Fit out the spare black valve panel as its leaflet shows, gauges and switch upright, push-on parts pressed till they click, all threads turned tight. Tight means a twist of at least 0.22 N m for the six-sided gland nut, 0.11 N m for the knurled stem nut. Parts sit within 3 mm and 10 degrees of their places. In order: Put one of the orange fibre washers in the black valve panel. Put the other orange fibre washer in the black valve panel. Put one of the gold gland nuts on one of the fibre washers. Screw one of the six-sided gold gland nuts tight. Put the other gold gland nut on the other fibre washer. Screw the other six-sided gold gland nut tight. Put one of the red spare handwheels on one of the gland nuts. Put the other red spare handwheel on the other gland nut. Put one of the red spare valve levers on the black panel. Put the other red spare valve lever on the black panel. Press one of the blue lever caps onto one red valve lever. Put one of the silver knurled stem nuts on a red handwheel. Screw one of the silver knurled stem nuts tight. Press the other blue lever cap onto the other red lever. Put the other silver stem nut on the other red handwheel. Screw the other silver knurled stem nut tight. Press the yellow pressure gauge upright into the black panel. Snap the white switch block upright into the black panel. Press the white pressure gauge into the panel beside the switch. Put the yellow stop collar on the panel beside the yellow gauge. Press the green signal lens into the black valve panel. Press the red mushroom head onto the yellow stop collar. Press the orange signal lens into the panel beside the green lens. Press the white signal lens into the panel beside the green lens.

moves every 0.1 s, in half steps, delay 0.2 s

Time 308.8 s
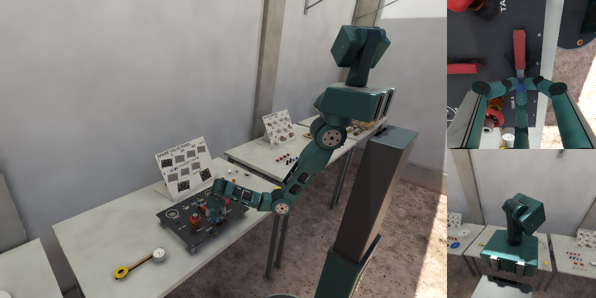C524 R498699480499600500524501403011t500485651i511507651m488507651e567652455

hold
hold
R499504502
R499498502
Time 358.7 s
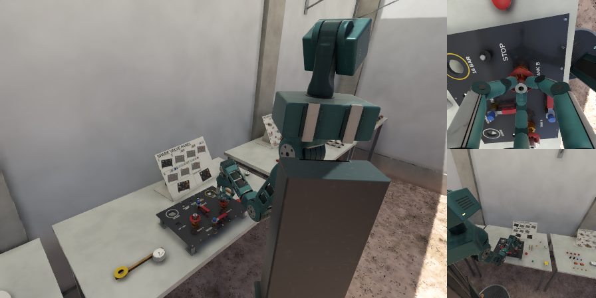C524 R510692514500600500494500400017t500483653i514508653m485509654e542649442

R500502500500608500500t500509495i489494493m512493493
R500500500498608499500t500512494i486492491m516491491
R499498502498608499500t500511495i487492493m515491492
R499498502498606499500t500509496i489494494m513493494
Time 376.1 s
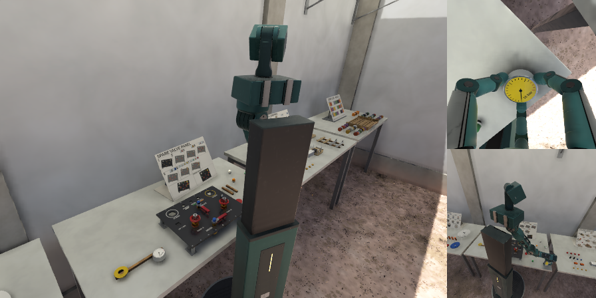C524 R599716576500600500583500444048t500467652i527515652m471517652e568641521

R462448492500506500500
R427454481500510500500
R402468473500512500500
R391478471500512500500
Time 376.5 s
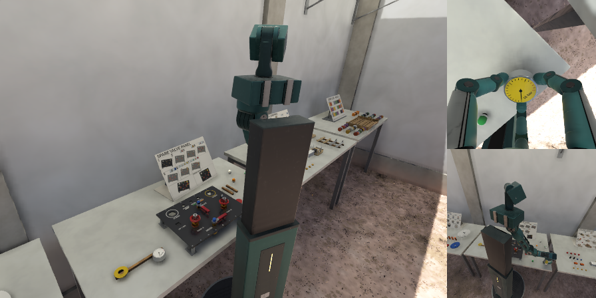C524 R595709575500600500582500442048t500468652i526515652m471517652e564645517

R391482471499510502500
R392486473499508502500
R395486472500506500500
R395486472502504501500
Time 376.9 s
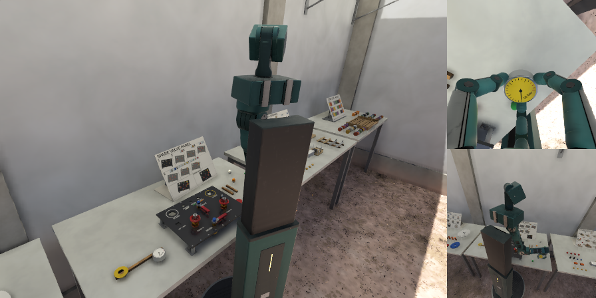C524 R571703568501600500576500435048t500468652i526515652m471517652e544655502

R392486473
R392486473499500502500
R394486471499496502500
R394486471499494502500
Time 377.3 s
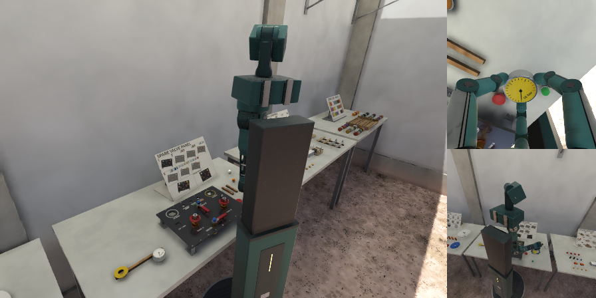C524 R551701563501600501574500433048t500468652i526515652m471517652e536657493

R392486473500492503500
R394486474502492501500
R395488472502490501500
R394488471499490502500
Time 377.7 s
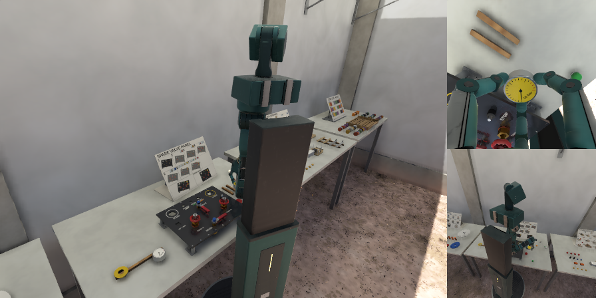C524 R525697556501600500577500437048t500468652i526515652m471517652e533657481

R394490471499490502500
R394492474500490503500
R409502478500492503500
R432516485
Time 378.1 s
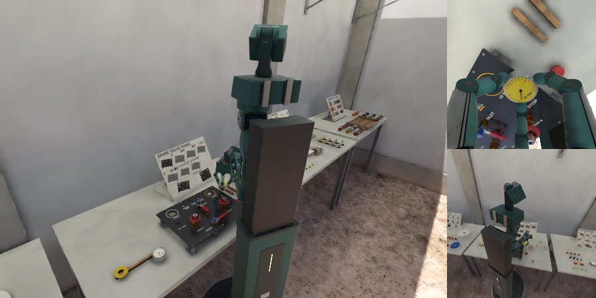C524 R502695550501600500582499442048t500468652i526515652m471517652e535657480

R458520491
R483510496
Ri466482480m536478479
Ri466482480m536478479
